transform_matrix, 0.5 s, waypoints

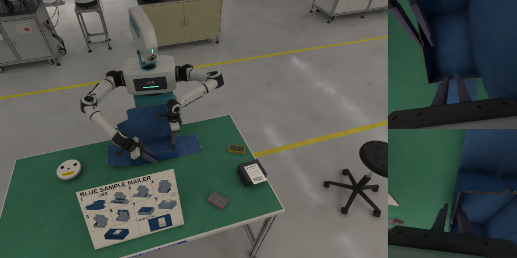R 563 -14 34, -5 57 -82, -99 -11 -1, 28. L 472 108 77, 5 -9 -99, -99 -12 -4, 23. Base. Camera 1448 127 1182, -69 8 -72, 12 99 -1
right matrix: 0.098 -0.994 -0.055 0.563 -0.812 -0.112 0.573 -0.014 -0.575 -0.012 -0.818 0.034; gripper: 0.028
left matrix: 0.117 -0.992 0.050 0.472 -0.989 -0.121 -0.087 0.108 0.092 -0.039 -0.995 0.077; gripper: 0.023
base: 0.000 0.000 0.000

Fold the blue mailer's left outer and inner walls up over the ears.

right matrix: 0.141 -0.987 -0.075 0.569 -0.811 -0.159 0.563 -0.073 -0.568 -0.019 -0.823 0.102; gripper: 0.021
left matrix: 0.107 -0.994 0.012 0.469 -0.989 -0.107 -0.097 0.105 0.098 -0.002 -0.995 0.054; gripper: 0.024
